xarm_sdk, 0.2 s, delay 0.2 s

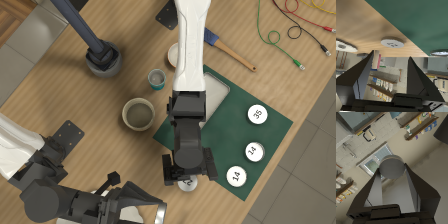R 376 -225 238, 91 42 7, -42 85 32, 54. L 389 -110 42, 51 -51 -69, 71 70 1, 75. Camera 348 -148 879, -12 16 -98, 79 62 0
right.set_servo_cartesian([375.7, -224.7, 238.2, 78.3, 70.7, 103.7])
right.set_gripper_position(610)
left.set_servo_cartesian([389.5, -110.2, 42.1, 179.1, 46.2, 133.9])
left.set_gripper_position(845)

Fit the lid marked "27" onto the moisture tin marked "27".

right.set_servo_cartesian([375.7, -224.6, 238.2, 78.6, 70.6, 104.1])
right.set_gripper_position(553)
left.set_servo_cartesian([397.9, -122.9, 14.5, 179.7, 46.9, 133.8])
